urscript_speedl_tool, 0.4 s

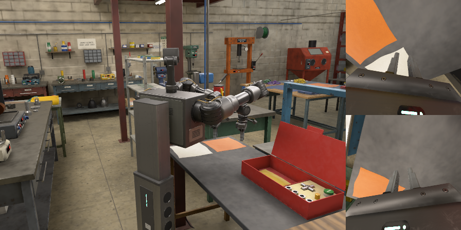R 468 636 1788, 0 100 0, -38 0 -92, 24. L 292 636 1859, 0 100 0, -39 0 -92, 24. Base. Camera 773, -1 25 97, 100 3 0

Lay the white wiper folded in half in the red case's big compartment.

speedl(in_tool([0.000, -0.002, 0.001, 0.00, 0.00, 0.00]), a=5) # right
rq_move(198) # right
speedl(in_tool([0.000, 0.000, 0.000, 0.00, 0.00, 0.00]), a=5) # left
rq_move(199) # left
set_base([0.000, 0.000, 0.501])
